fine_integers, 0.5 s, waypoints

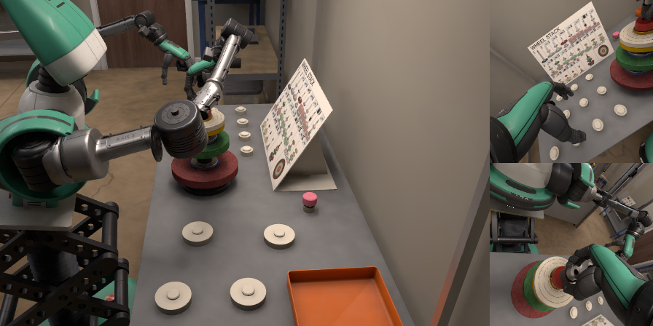R 443 61 1054, 0 -1 -100, -74 67 0, 28, tips 15 25 124, 24 68 125, 6 69 125, -10 40 61, -21 39 54. L 408 354 998, -4 -16 -99, -97 26 0, 80, tips 15 1 124, 24 -94 125, 6 -95 125, -10 -40 66, -22 -39 59. Base. Camera 300 -1087 1574, 19 82 -53, 97 -22 0
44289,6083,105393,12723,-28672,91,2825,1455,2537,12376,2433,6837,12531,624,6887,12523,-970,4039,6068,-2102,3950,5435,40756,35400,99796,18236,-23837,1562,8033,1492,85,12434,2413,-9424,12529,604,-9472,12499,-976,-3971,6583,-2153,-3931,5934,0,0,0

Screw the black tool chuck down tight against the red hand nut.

44299,6052,105441,-4294,-31088,134,1323,1596,4368,11853,2273,5853,12302,591,5871,12199,-967,4139,5678,-2108,4061,5165,40729,35399,99825,18242,-23843,1554,8015,1498,78,12436,2408,-9375,12520,599,-9496,12488,-980,-3995,6536,-2149,-3955,5960,14,6,2
